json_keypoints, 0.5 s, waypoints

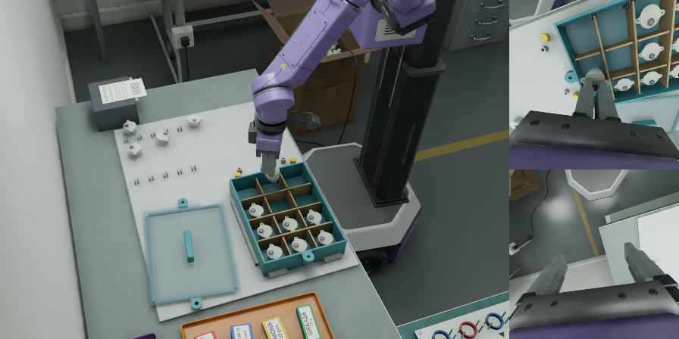R 330 -75 274, 0 0 -100, 0 100 0, 94. L 426 440 112, 0 -1 -100, 35 94 -1, 10. Base. Camera 646 1285 1036, -15 -67 -73, -98 20 1
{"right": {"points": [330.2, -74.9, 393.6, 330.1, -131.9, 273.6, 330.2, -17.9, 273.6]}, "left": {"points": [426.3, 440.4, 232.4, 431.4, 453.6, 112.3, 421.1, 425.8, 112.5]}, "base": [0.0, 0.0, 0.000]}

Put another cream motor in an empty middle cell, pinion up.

{"right": {"points": [330.1, -75.2, 393.6, 330.0, -132.2, 273.6, 330.1, -18.2, 273.6]}, "left": {"points": [418.1, 496.4, 206.6, 417.4, 506.5, 86.6, 418.9, 486.2, 86.6]}}
